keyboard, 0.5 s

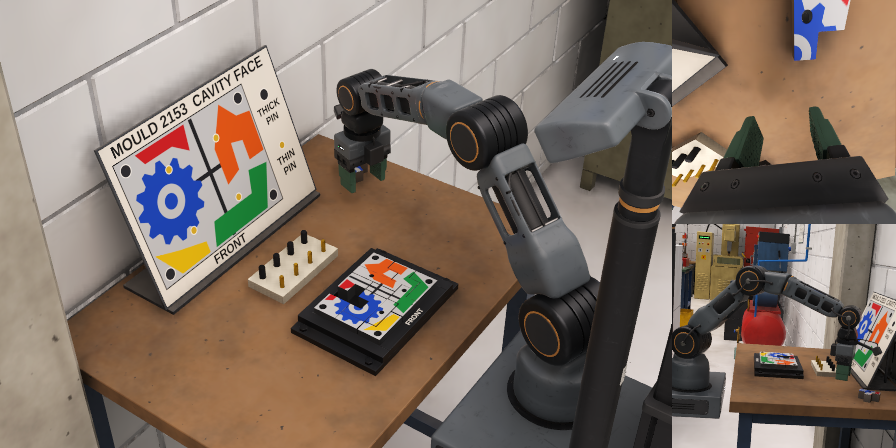R 29 1106 1562, 1 100 0, 83 0 56, 58. Base. Camera 1165, -1 62 79, 100 2 0

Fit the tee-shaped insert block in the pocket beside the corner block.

> a4 f12 w75 e6
